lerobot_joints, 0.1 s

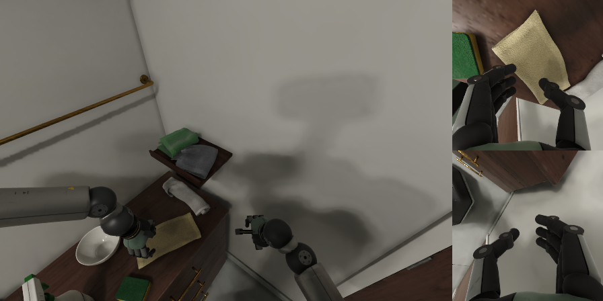R joints -17 11 -11 122 -17 -75 36, 443 -164 89, 45 7 -89, 90 -6 44, 28, tips 0 -24 145, 23 22 147, 0 22 147, -23 22 147. L joints 91 46 -127 113 -47 -19 -47, 455 228 103, 15 -7 -99, 94 -29 17, 39, tips 0 29 145, 23 -28 147, 0 -28 147, -23 -28 147. Torso joints 873. Base. Head -8 42. Camera 136 -11 807, 74 -10 -67, -14 -99 0
{"right_j1.pos": -16.8, "right_j2.pos": 10.7, "right_j3.pos": -11.0, "right_j4.pos": 121.6, "right_j5.pos": -17.3, "right_j6.pos": -75.4, "right_j7.pos": 35.7, "right_grip.pos": 22, "right_thumb_x.pos": 0.0, "right_thumb_y.pos": -23.7, "right_thumb_z.pos": 144.9, "right_index_x.pos": 23.0, "right_index_y.pos": 21.7, "right_index_z.pos": 146.6, "right_middle_x.pos": 0.0, "right_middle_y.pos": 21.9, "right_middle_z.pos": 146.7, "right_ring_x.pos": -23.0, "right_ring_y.pos": 21.7, "right_ring_z.pos": 146.7, "left_j1.pos": 90.6, "left_j2.pos": 46.3, "left_j3.pos": -127.5, "left_j4.pos": 113.4, "left_j5.pos": -47.0, "left_j6.pos": -19.3, "left_j7.pos": -46.7, "left_grip.pos": 31, "left_thumb_x.pos": 0.0, "left_thumb_y.pos": 28.8, "left_thumb_z.pos": 144.8, "left_index_x.pos": 23.0, "left_index_y.pos": -27.7, "left_index_z.pos": 147.0, "left_middle_x.pos": 0.0, "left_middle_y.pos": -27.7, "left_middle_z.pos": 146.5, "left_ring_x.pos": -23.0, "left_ring_y.pos": -27.7, "left_ring_z.pos": 146.9, "t1.pos": 873.2, "forward.pos": 0.0, "left.pos": 0.0, "turn_left.pos": 0.0, "pan.pos": -8.0, "tilt.pos": 41.9}

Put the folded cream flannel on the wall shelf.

{"right_j1.pos": -16.8, "right_j2.pos": 10.8, "right_j3.pos": -11.0, "right_j4.pos": 121.6, "right_j5.pos": -17.3, "right_j6.pos": -75.3, "right_j7.pos": 35.8, "right_grip.pos": 22, "right_thumb_x.pos": 0.0, "right_thumb_y.pos": -24.0, "right_thumb_z.pos": 145.0, "right_index_x.pos": 23.0, "right_index_y.pos": 21.7, "right_index_z.pos": 146.7, "right_middle_x.pos": 0.0, "right_middle_y.pos": 22.4, "right_middle_z.pos": 146.5, "right_ring_x.pos": -23.0, "right_ring_y.pos": 21.1, "right_ring_z.pos": 146.8, "left_j1.pos": 88.7, "left_j2.pos": 44.2, "left_j3.pos": -124.8, "left_j4.pos": 110.7, "left_j5.pos": -49.9, "left_j6.pos": -18.2, "left_j7.pos": -53.3, "left_grip.pos": 48, "left_thumb_x.pos": 0.0, "left_thumb_y.pos": 40.9, "left_thumb_z.pos": 144.8, "left_index_x.pos": 23.0, "left_index_y.pos": -39.2, "left_index_z.pos": 147.0, "left_middle_x.pos": 0.0, "left_middle_y.pos": -39.3, "left_middle_z.pos": 146.5, "left_ring_x.pos": -23.0, "left_ring_y.pos": -39.2, "left_ring_z.pos": 146.9, "t1.pos": 873.9, "forward.pos": 0.0, "left.pos": 0.0, "turn_left.pos": 0.0, "pan.pos": -8.0, "tilt.pos": 41.9}
